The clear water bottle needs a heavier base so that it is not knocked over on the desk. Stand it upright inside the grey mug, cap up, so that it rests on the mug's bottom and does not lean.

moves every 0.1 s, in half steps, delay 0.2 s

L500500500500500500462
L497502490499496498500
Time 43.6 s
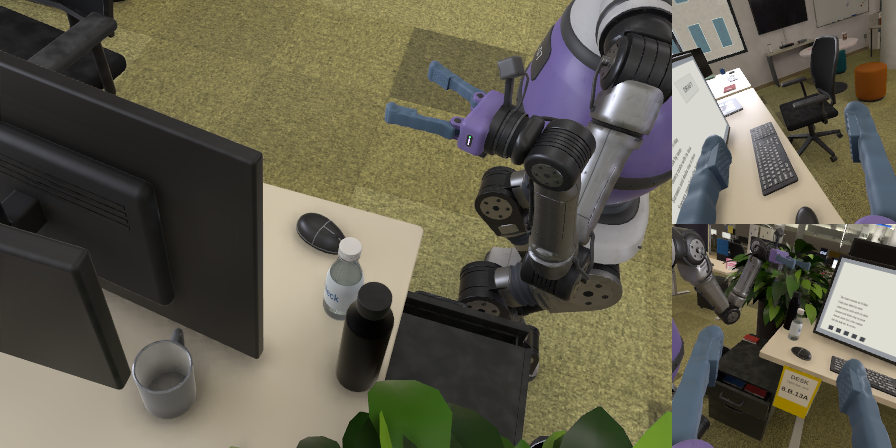C550 R554654564500507400400504500100e618698624 L540644432419507558558500581100e613714411

L493508473498492494500
L487518452495486489500
L483526434494480485500
L482542424493476483500
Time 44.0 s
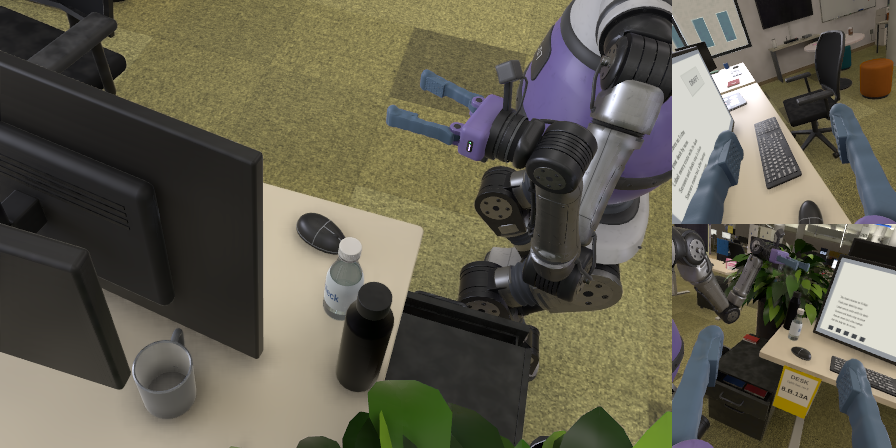C550 R554654564500507400400504500100e618698624 L539645428417510554554499584066e613714410

L485560419493474481500
L490574424492472479500
L497582433491472480500
L509590448491472482500
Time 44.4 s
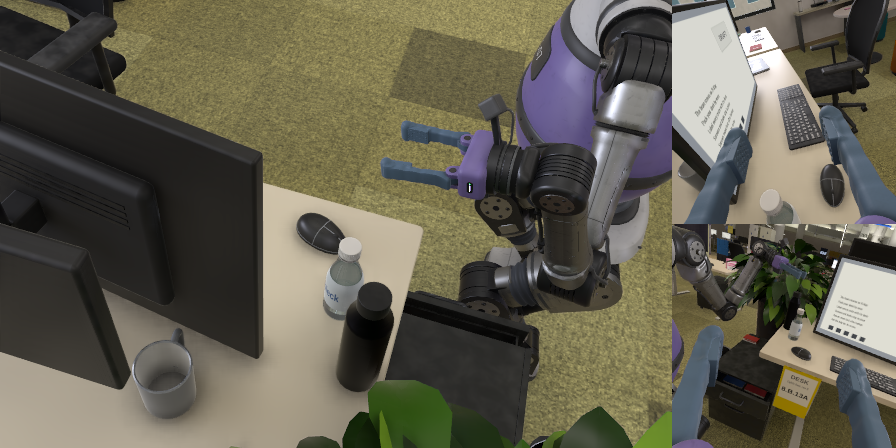C550 R554654564500507400400504500100e618698624 L535656411411524537538497592062e618712407

L519594464493474483500
L518594481494478485500e548534547
L509590494494482487500
L494570502497488490500
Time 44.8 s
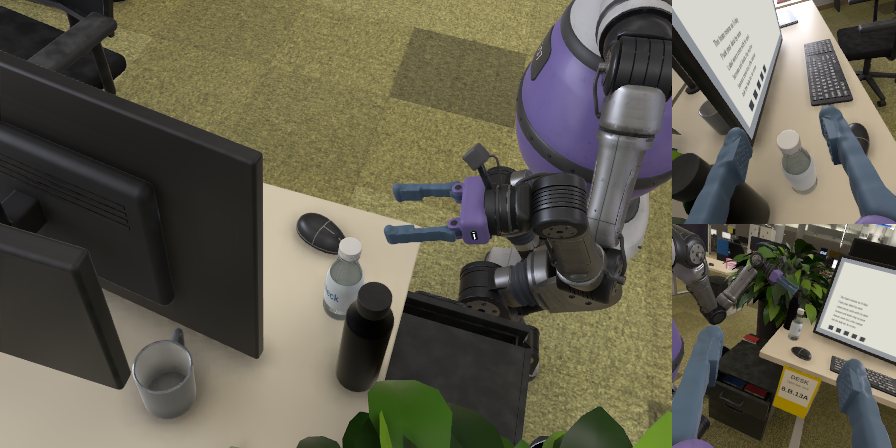C550 R554654564500507400400504500100e618698624 L538676400409538517518499598062e629718412

L485546504
L484524502499498498500
L492508500
hold
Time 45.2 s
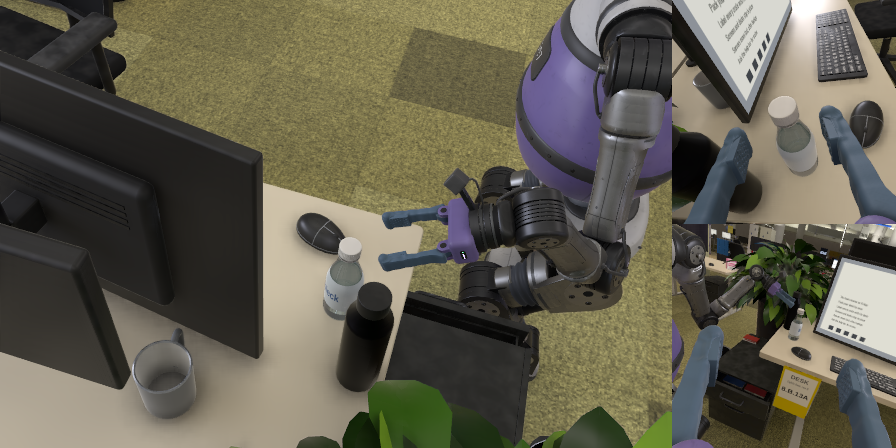C550 R554654564500507400400504500100e617698624 L536690400411544510511500599062e635723420

hold
L488506501
L476514502
L466518503
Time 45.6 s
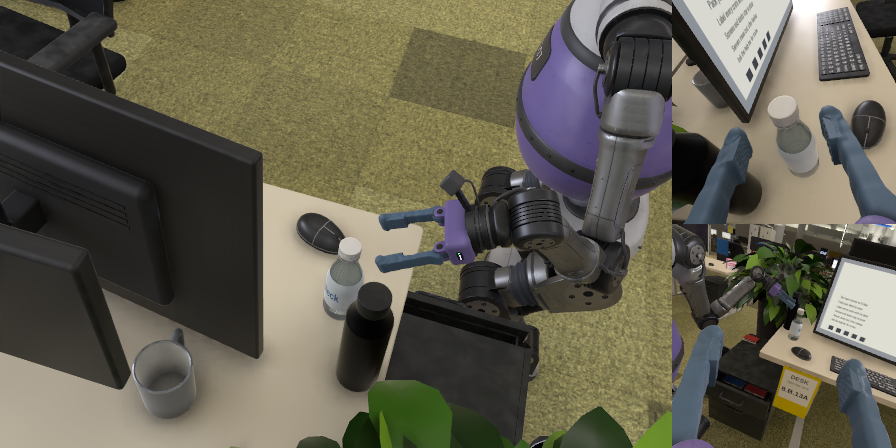C550 R554654564500507400400504500100e618698624 L535690400411544510511500599062e635723421

L459520502
L464518503
L469516502
L476512502
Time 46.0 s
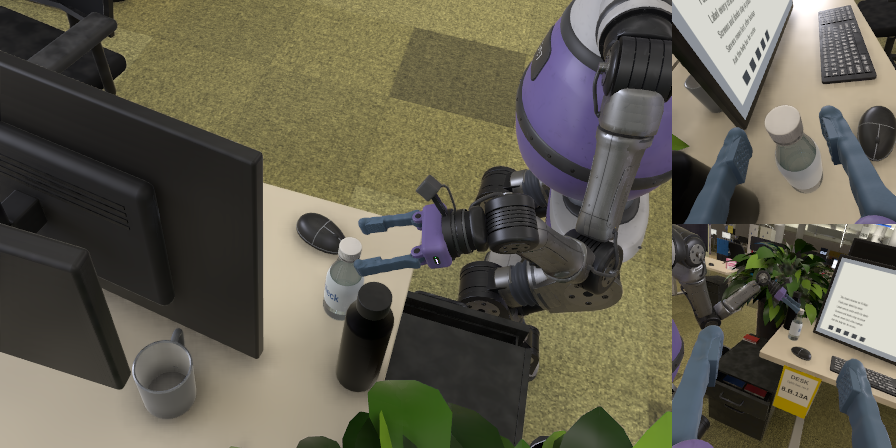C550 R554654564500507400400504500100e618698624 L527694401411544510511500599062e632723421

L480508503
L490506503
L498502501
hold
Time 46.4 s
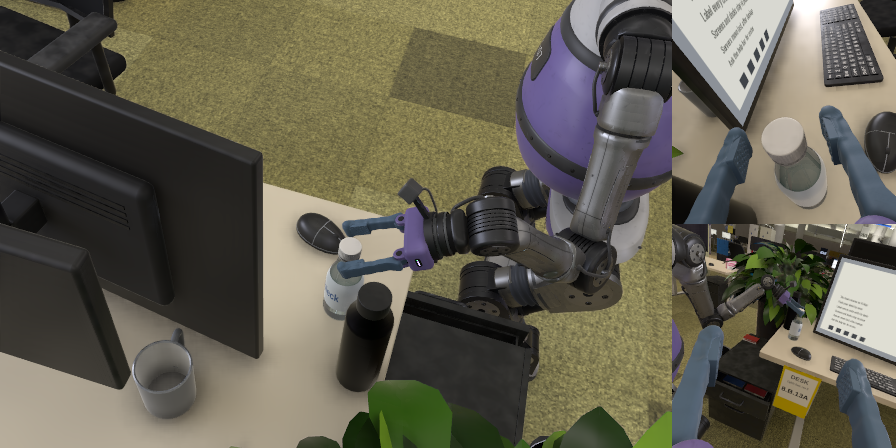C550 R554654564500507400400504500100e618698624 L522697402411544510511500599062e629723421

L500500500500500500464
L500500500
hold
hold
hold
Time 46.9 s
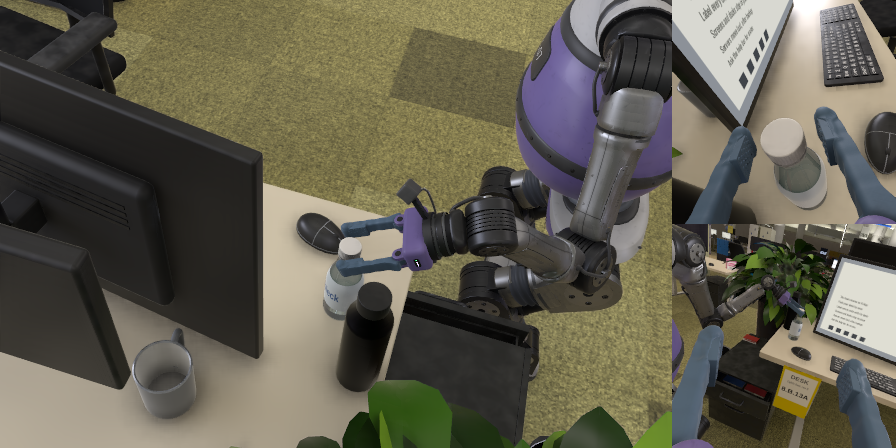C550 R554654564500507400400504500100e618698624 L522697402411544510511500599043e629723421

hold
L500500500500500500492
hold
hold
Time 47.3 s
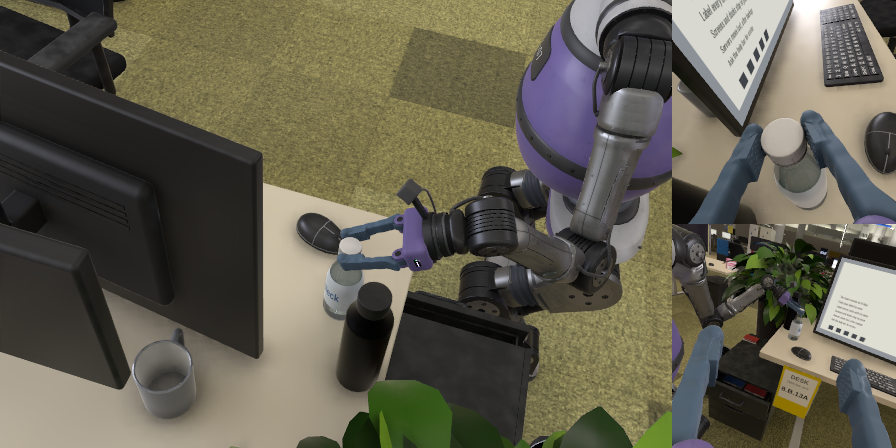C550 R554654564500507400400504500100e618698624 L522697402411544510511500599032e629723421

hold
hold
hold
L498484499
L495468495e477490485
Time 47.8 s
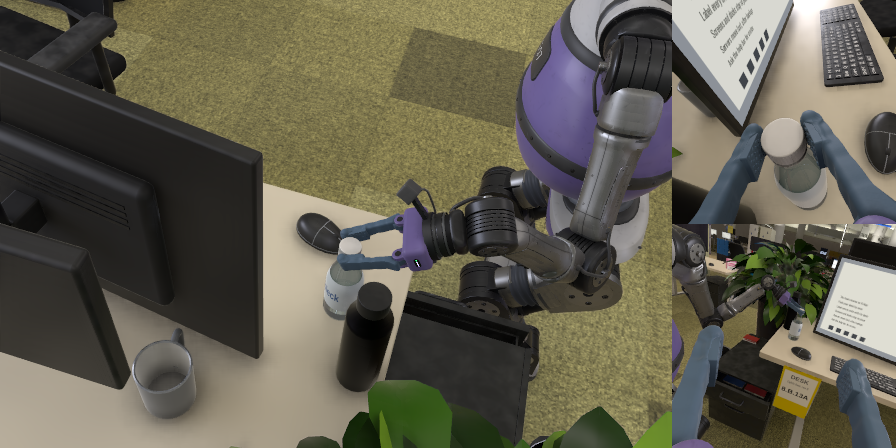C550 R554654564500507400400504500100e618698624 L522697402411544510511500599031e629723421

L484450488e462482475
L474438478
L462436467
L455440454500498500500
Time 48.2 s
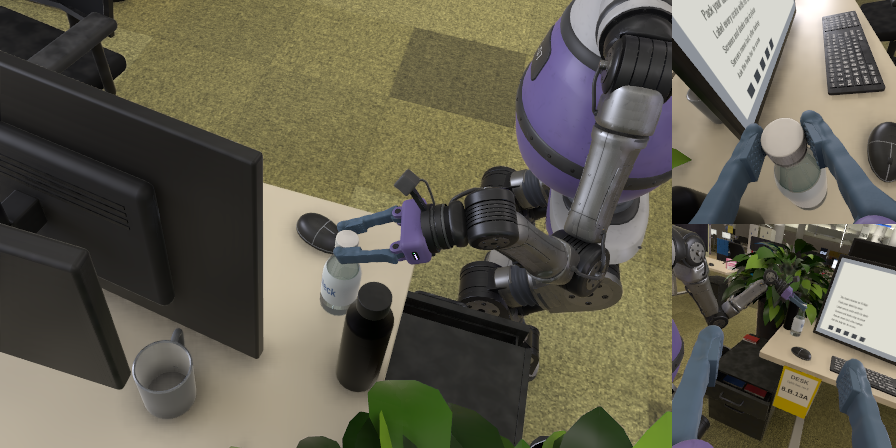C550 R554654564500507400400504500100e618698624 L520689400411544510511500599031e624721418

L454446444
L456452437
L465458429
L471464421499498502500e467454469
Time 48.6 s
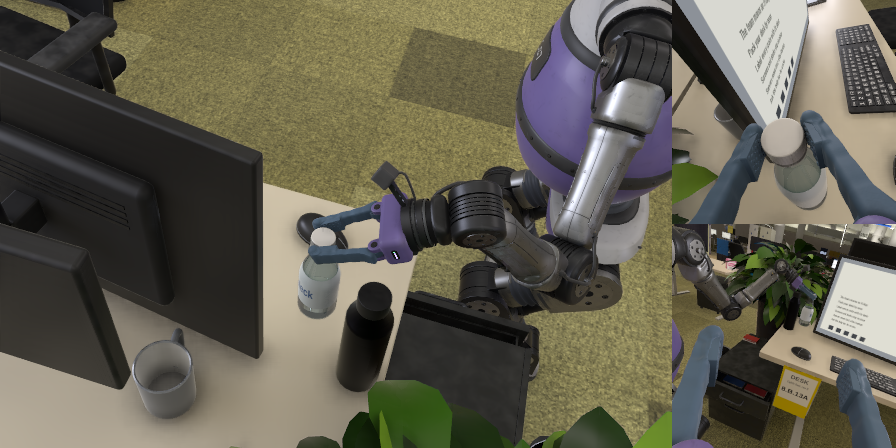C550 R554654564500507400400504500100e618698624 L510677389411545510510500599031e612710407

L472468418e468452471
L468472419e471444468
L462476425e471440468
L451480432e466436474
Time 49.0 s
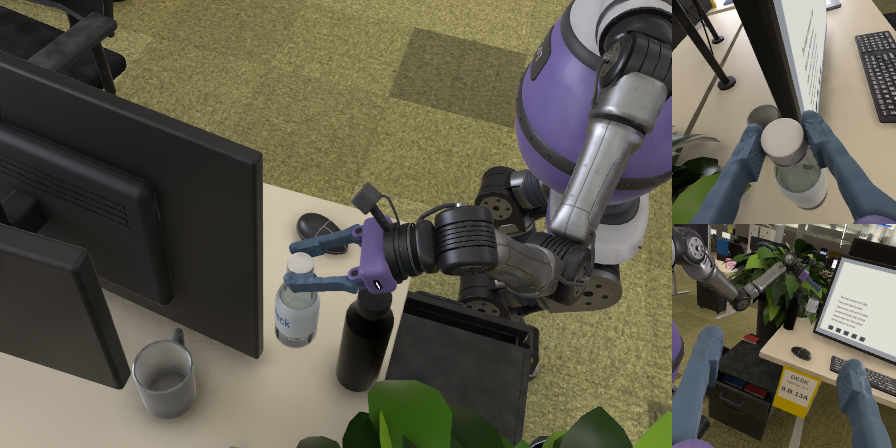C550 R554654564500507400400504500100e618698624 L502669371411544509510500599031e604699399

L435486443
L426490453500496500500
L422494465500494500500
L424496477498492501500
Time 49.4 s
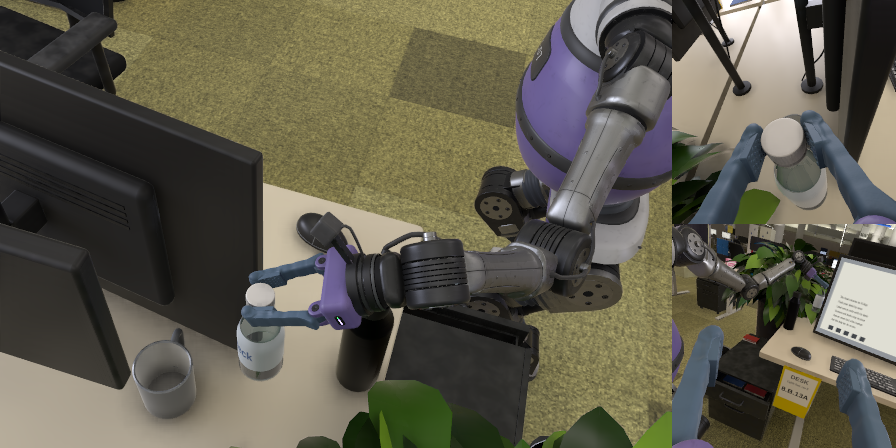C550 R554654564500507400400504500100e618698624 L490666357411544509510500600031e596684393

L429498488499492502500
L435500498499492502500
L440502510500492500500
L446500516500490500500
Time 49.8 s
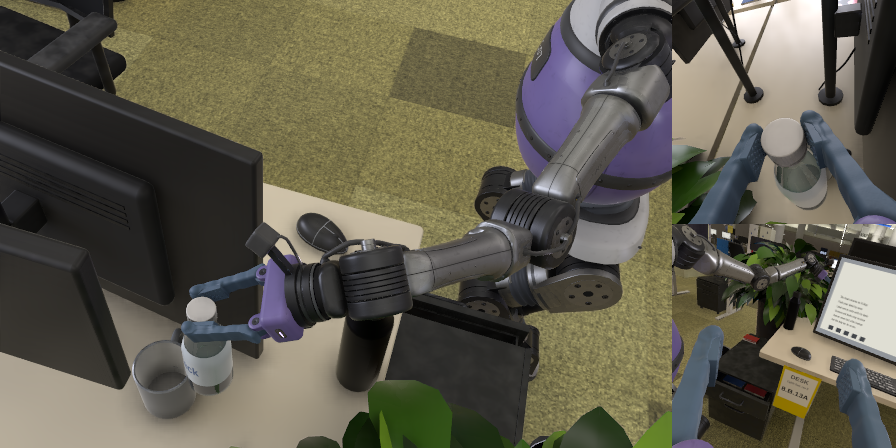C550 R554654564500507400400504500100e618698624 L474665352410544504505500600031e585670394

L453498519498490501500
L459500519500492500500
L467502517500494500500
L473500515500494500500
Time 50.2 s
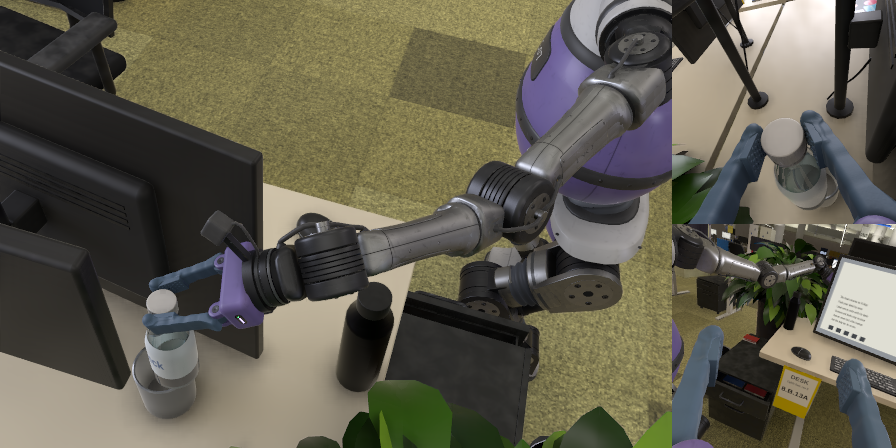C550 R554654564500507400400504500100e618698624 L463666355410544498498500600031e576664400

L486498508
hold
hold
hold
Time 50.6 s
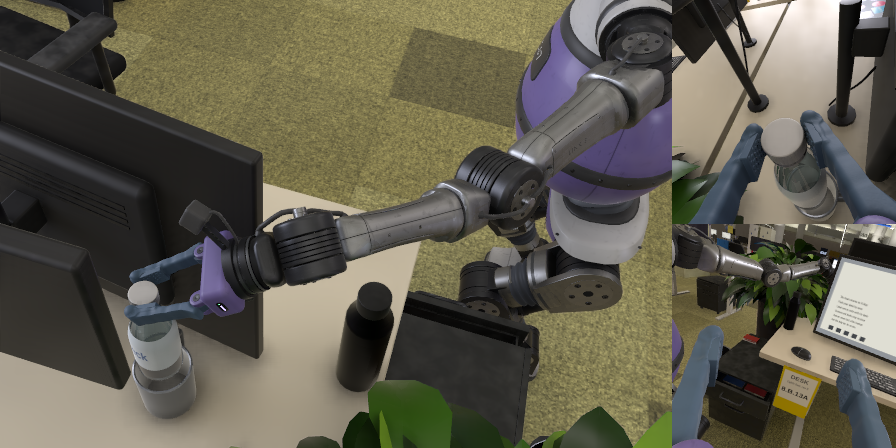C550 R554654564500507400400504500100e618698624 L458666357410544495494500600031e572661404

hold
Le506496492
L500498500e514490484
Le514488484
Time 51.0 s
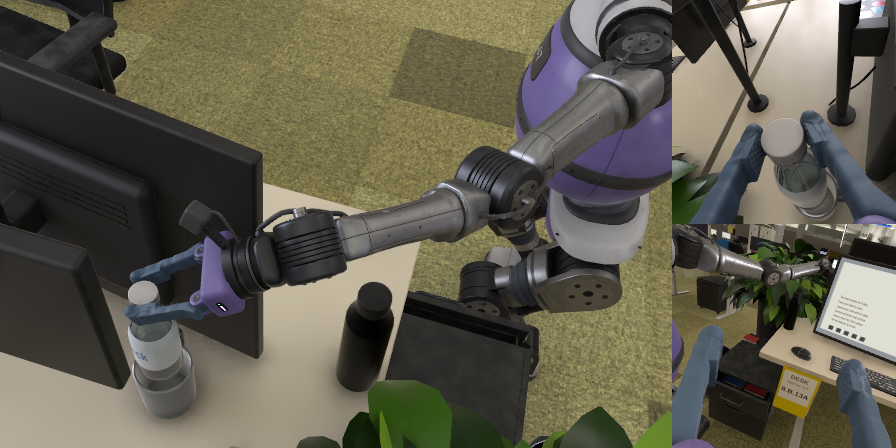C550 R554654564500507400400504500100e618698624 L458666357410544495494500600031e572661404

Le513488486
Le513488488
Le511488489
Le512488491
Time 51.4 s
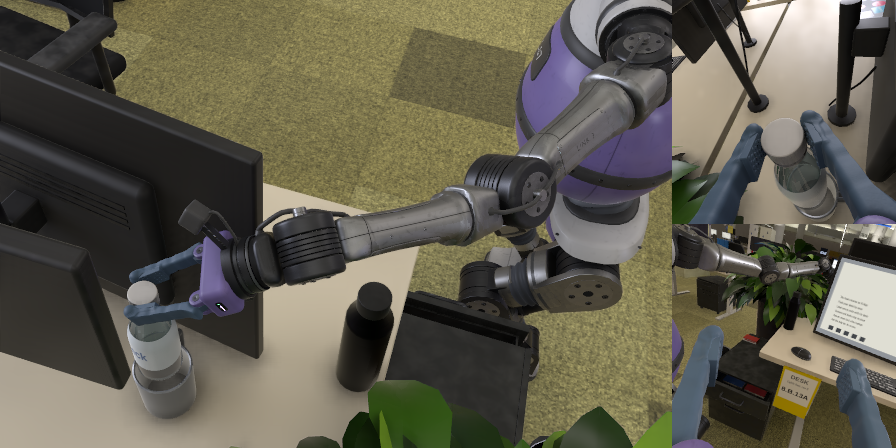C550 R554654564500507400400504500100e618698624 L458666357410544495494500600031e575658401

Le510486491
hold
Le509488494
L501498502e508482490
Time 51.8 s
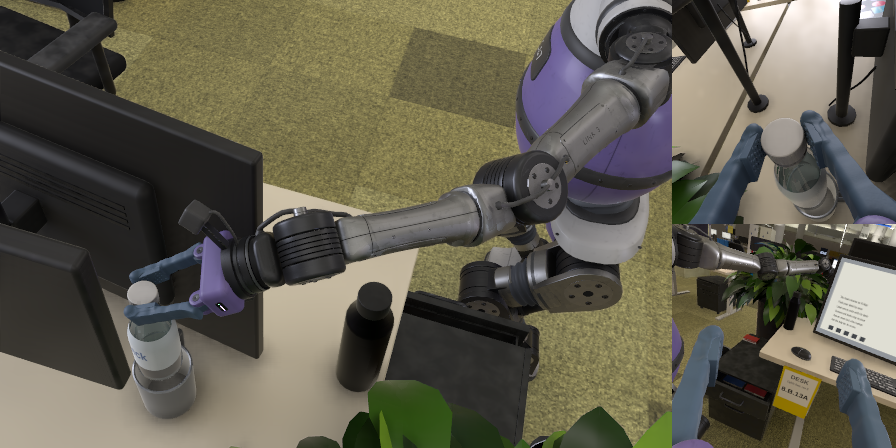C550 R554654564500507400400504500100e618698624 L458666357410544495494500600031e577655398

Le508484492
Le507486494
Le507486494
Le505486495
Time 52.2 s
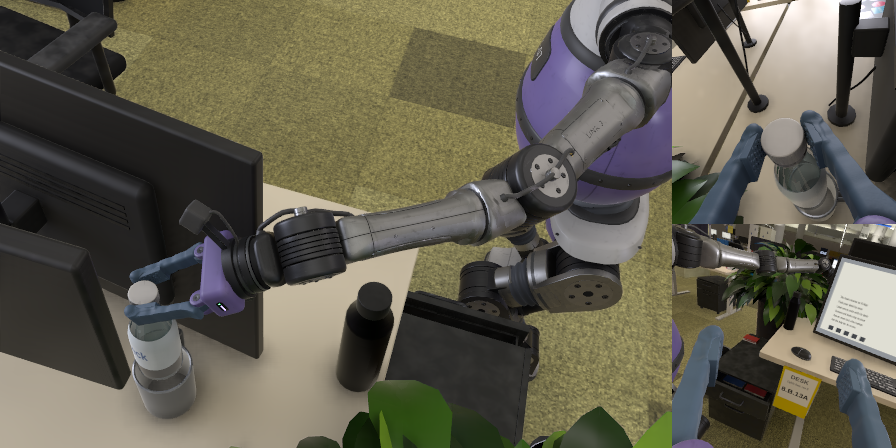C550 R554654564500507400400504500100e618698624 L458666357410544495494500600031e578652397

Le505484495
Re499500498 Le501484498
hold
Re500500500 Le502482499
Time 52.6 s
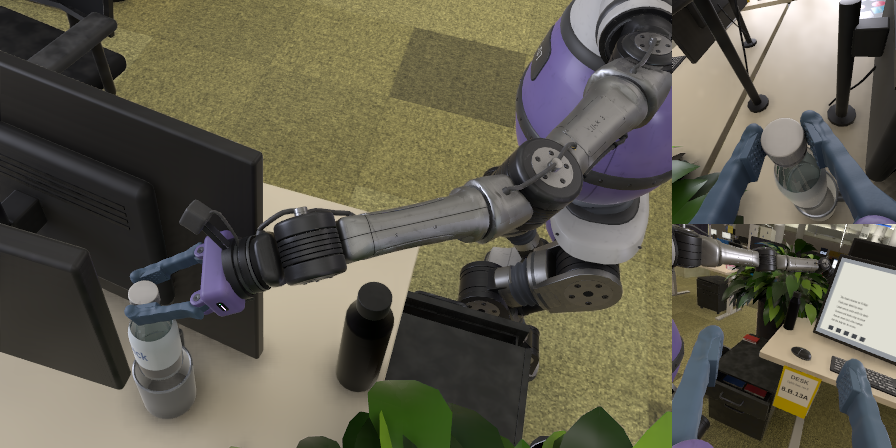C550 R554654564500507400400504500100e618698624 L458666357410544495494500600031e579650396

hold
Le500484500
hold
Le498484501
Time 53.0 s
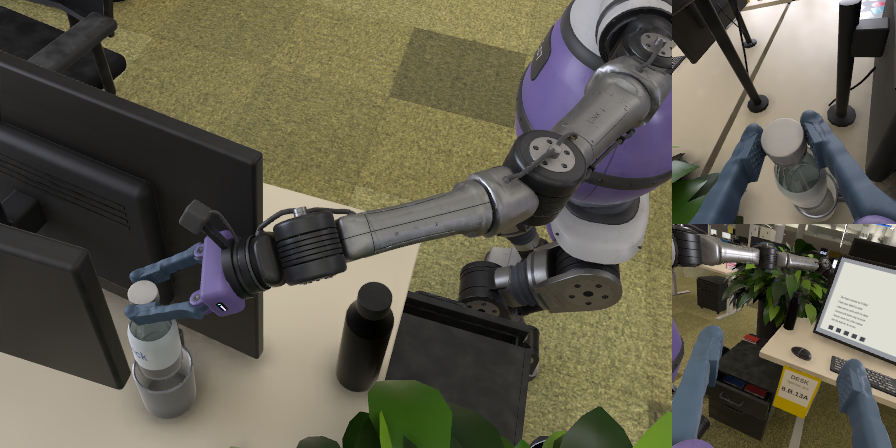C550 R554654564500507400400504500100e617698624 L458666357410544495494500600031e579646396

hold
hold
hold
L500510506500502500500
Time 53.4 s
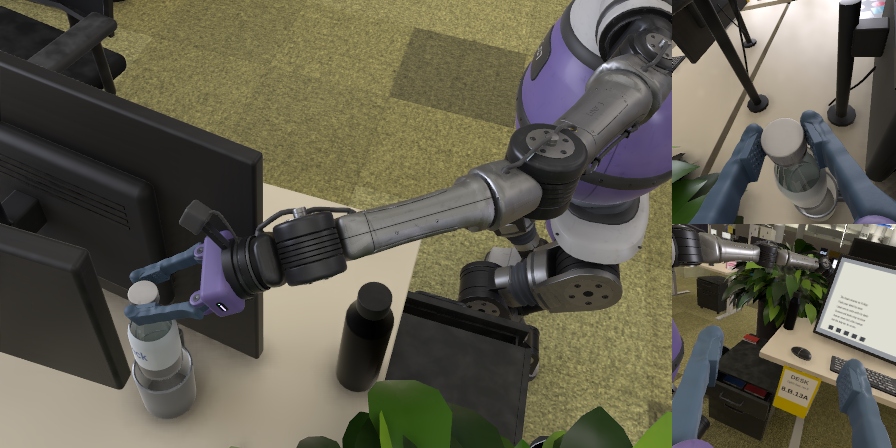C550 R554654564500507400400504500100e618698624 L458666357410544495494500600031e579643396

L499520511500504500500
L498524509
L499524504
L501526502
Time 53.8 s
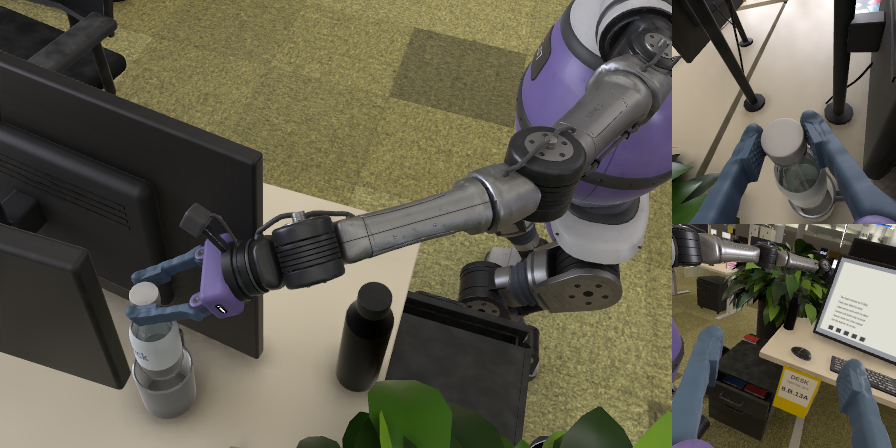C550 R554654564500507400400504500100e617698624 L458669359410544496496500600031e579644396

L502526499
L502530499
L500534500
L500542500
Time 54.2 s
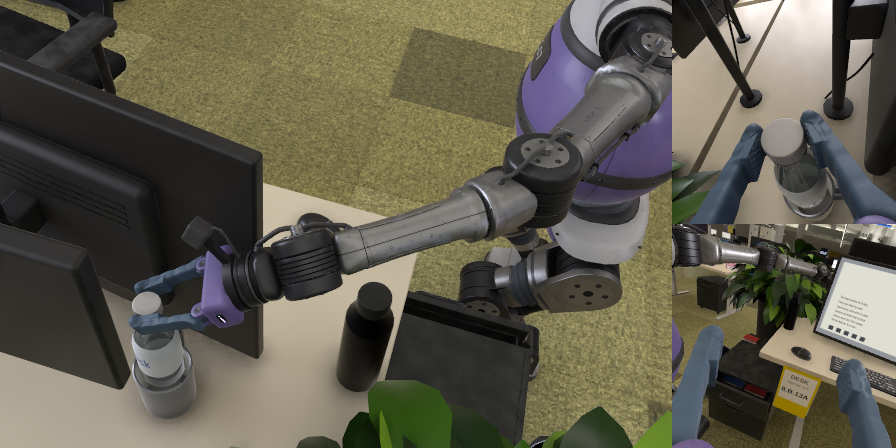C550 R554654564500507400400504500100e617698624 L458675359410544496496500600031e580647395

L500550500
L502552499
L500548500
L500540500
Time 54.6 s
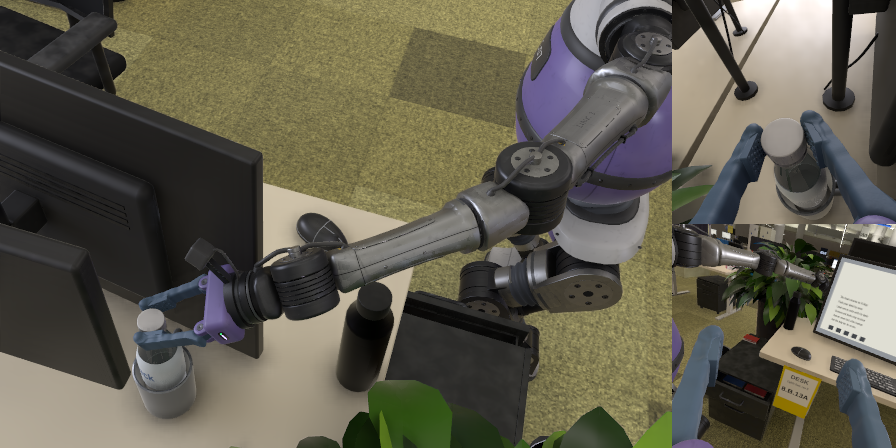C550 R554654564500507400400504500100e617698624 L458686359410544497496500600031e579652396

L502532499
L502524501
L500516500
L500508500
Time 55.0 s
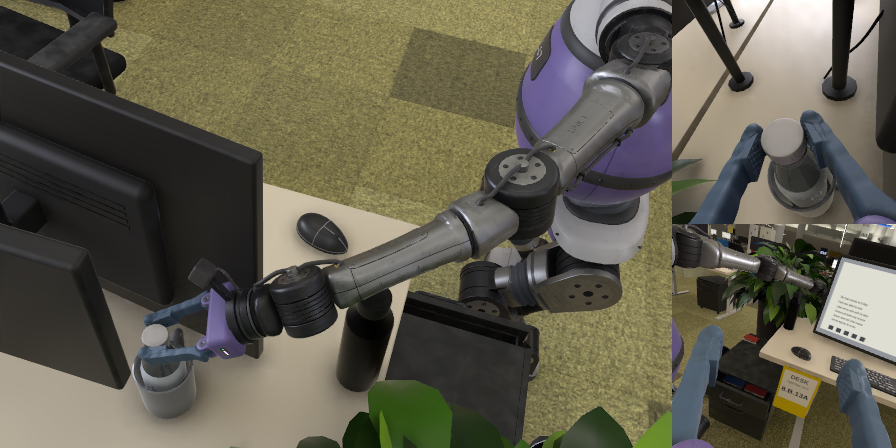C550 R554654564500507400400504500100e617698624 L458695359410544497496500600031e577657398

hold
hold
L500500500
hold
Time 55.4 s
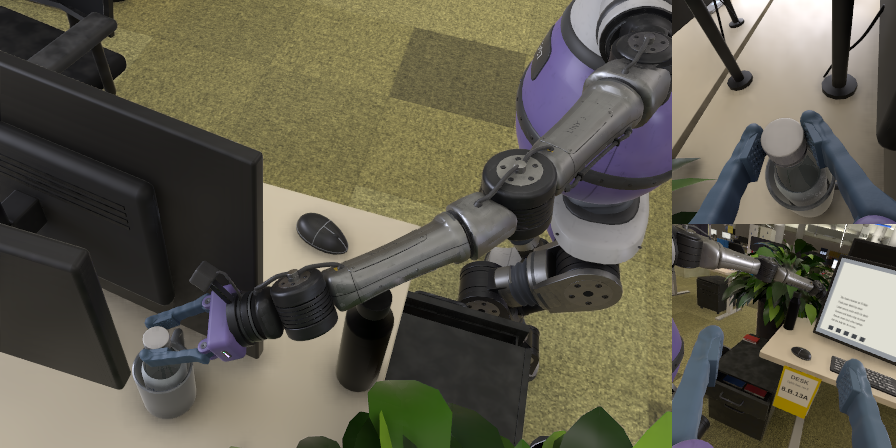C550 R554654564500507400400504500100e618698624 L458696359410544496496500600031e577658399

L500500500500500500500
hold
hold
hold
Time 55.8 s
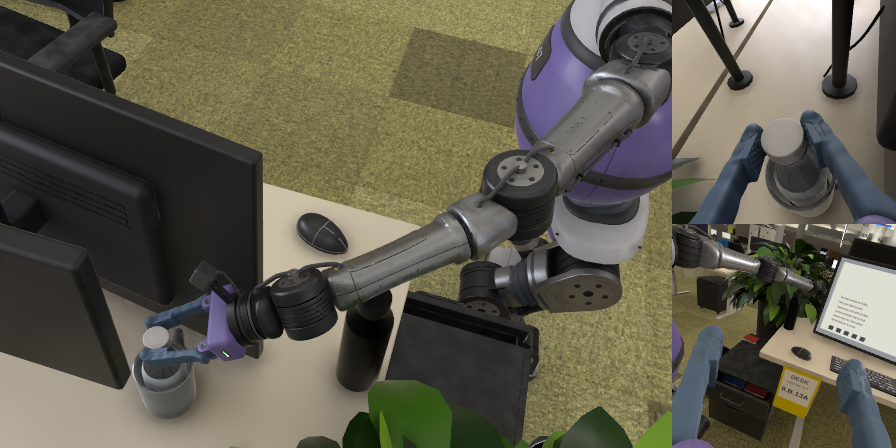C550 R554654564500507400400504500100e618698624 L458696359410544496496500600031e577658398

hold
hold
L500500500500500500529
hold
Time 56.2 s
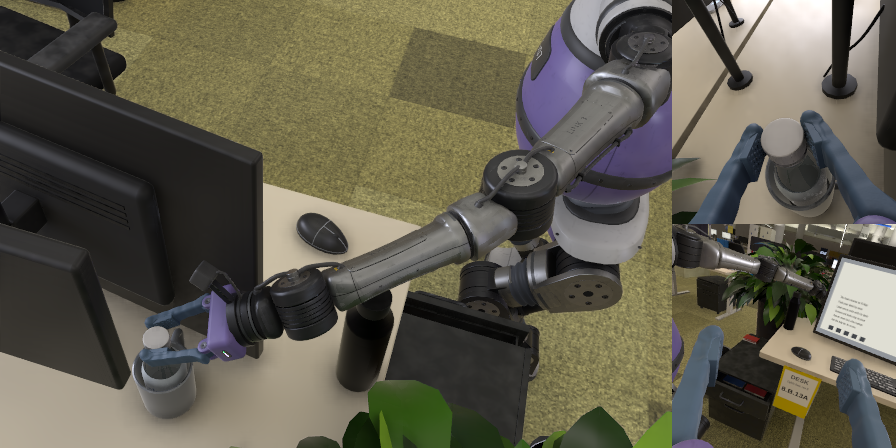C550 R554654564500507400400504500100e617698624 L458696359410544496496500600031e577658398

hold
hold
hold
hold
hold
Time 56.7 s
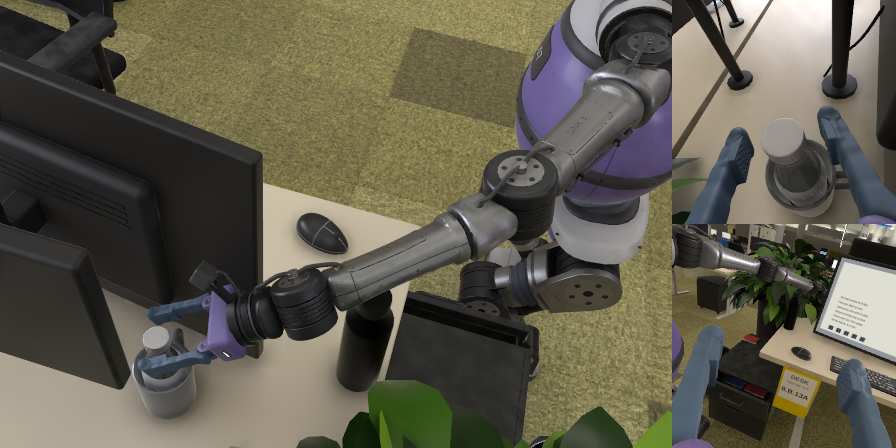C550 R554654564500507400400504500100e617698624 L458696359410544496496500600060e577658398

L500492500
L500480500500502500500
L504462499
L506446498500504500500
L512434497500506500500
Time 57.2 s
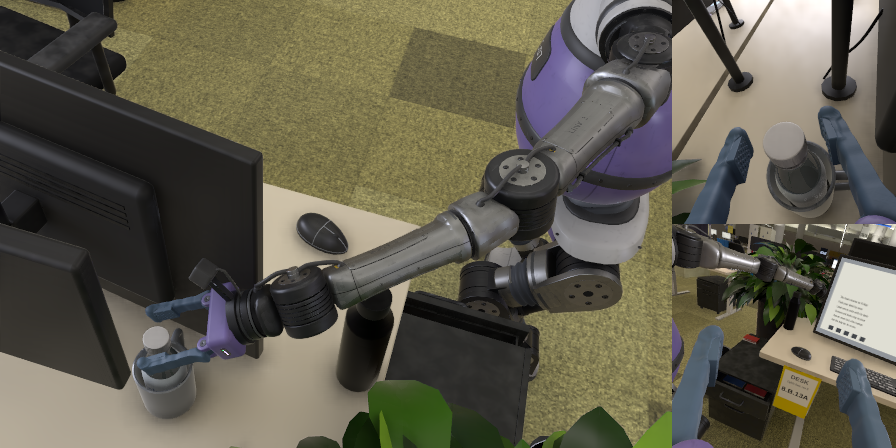C550 R554654564500507400400504500100e617698624 L458693359410544497497500600060e577657398

L519430495500506500500
L527434493500506500500
L533440491500506500500
L531454494500506500500
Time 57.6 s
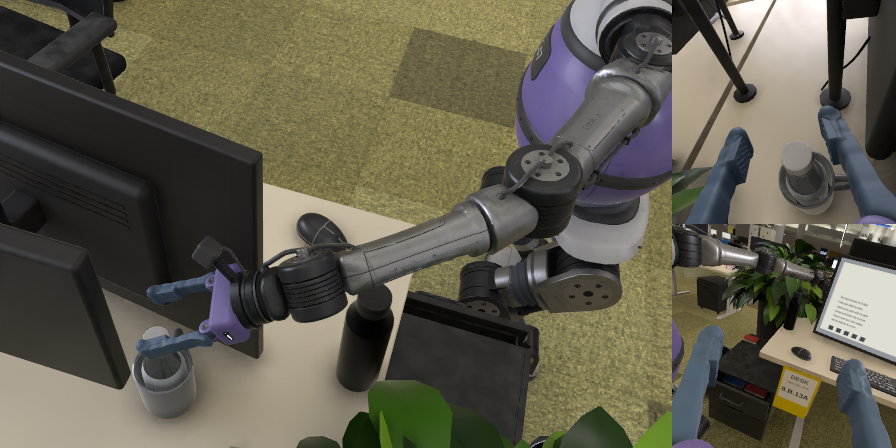C550 R554654564500507400400504500100e617698624 L460680358410544500500500600060e582650394

L526470495500506500500
L515484496
hold
hold
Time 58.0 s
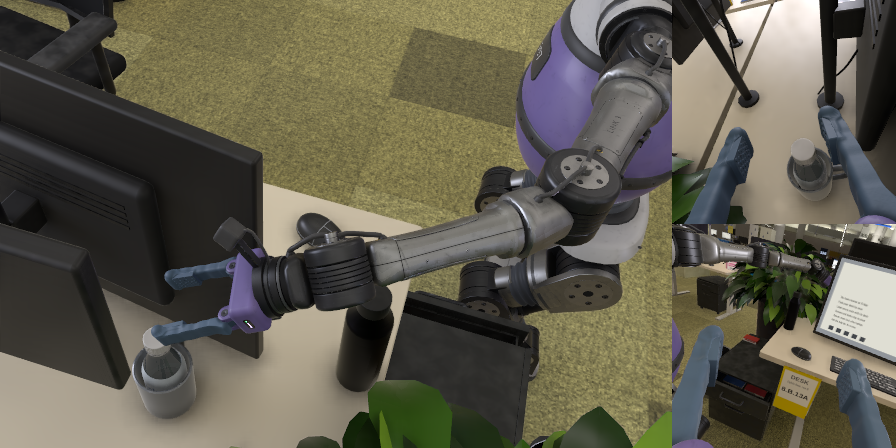C550 R554654564500507400400504500100e618698624 L467669357410544504504500600060e589647388

hold
hold
hold
hold
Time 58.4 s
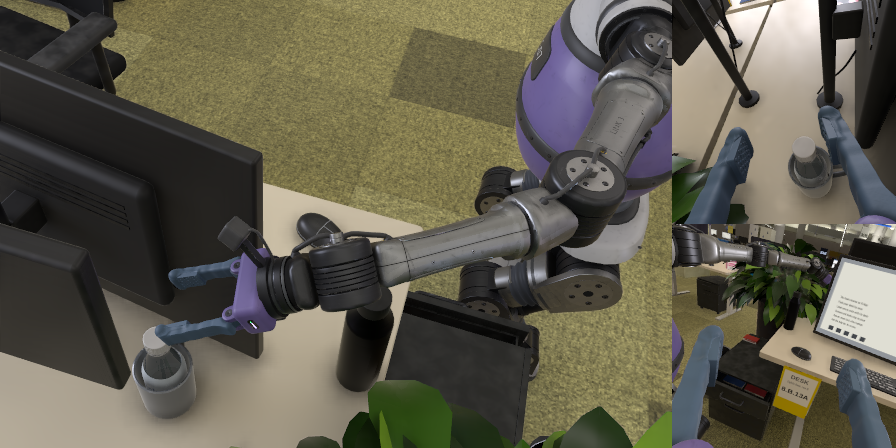C550 R554654564500507400400504500100e617698624 L468669356410544504505500600060e590647388

hold
hold
hold
hold
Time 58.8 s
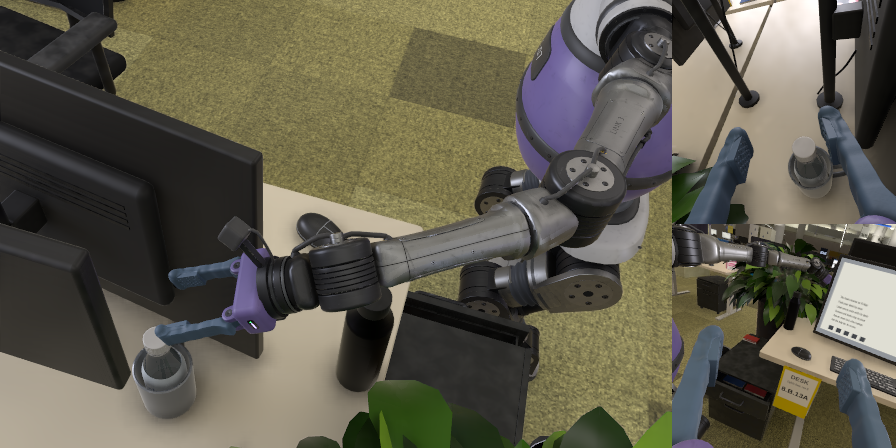C550 R554654564500507400400504500100e617698624 L468669356410544504505500600060e590647388

hold
hold
hold
hold
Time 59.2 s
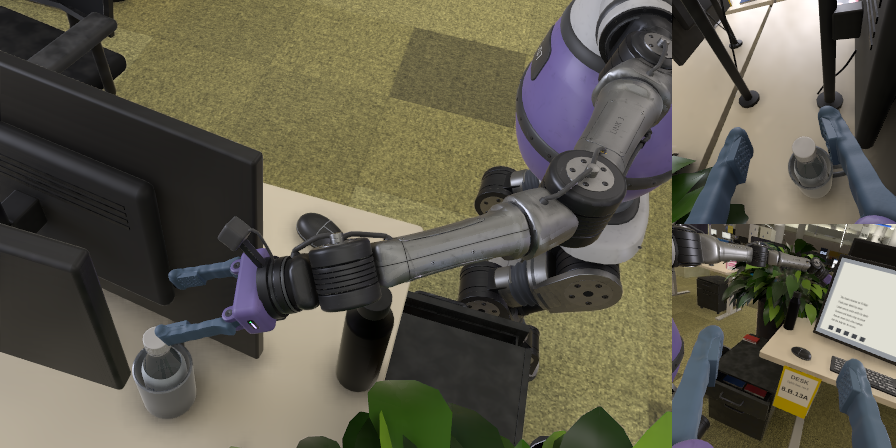C550 R554654564500507400400504500100e617698624 L468669356410544504505500600060e590647388

done
